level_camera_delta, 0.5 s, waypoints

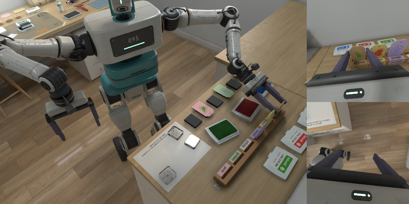R -334 668 504, 0 100 0, -89 0 -45, 128. L 498 755 647, 64 38 -67, -73 0 -69, 65. Base. Camera 834, -6 73 69, 100 8 0

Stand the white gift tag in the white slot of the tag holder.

R500500500 L471485546509499508500 B500500500
